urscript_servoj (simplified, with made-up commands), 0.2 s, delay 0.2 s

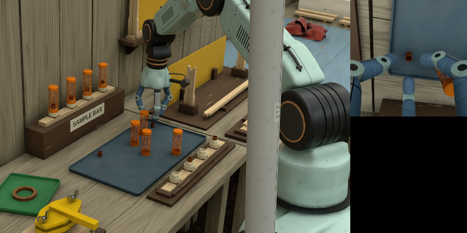R joints 12 51 68 2 52 -102, 600 -131 51, 0 0 -100, 2 100 0, 34, tips 0 -25 146, 22 13 147, -22 13 147. Torso joints 277. Base. Camera -594 898 776, 66 -62 -42, -66 -75 7
servoj([0.2077, 0.8977, 1.1950, 0.0377, 0.9140, -1.7840])
rq_move(193)
set_thumb([0.000, -0.025, 0.146])
set_index([0.022, 0.013, 0.147])
set_middle([-0.022, 0.013, 0.147])
set_torso([0.277])
set_base([0.000, 0.000, 0.0000])

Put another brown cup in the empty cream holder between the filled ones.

servoj([0.2072, 0.9122, 1.1939, 0.0378, 0.8980, -1.7839])
rq_move(205)
set_thumb([0.000, -0.020, 0.146])
set_index([0.018, 0.011, 0.147])
set_middle([-0.017, 0.010, 0.147])
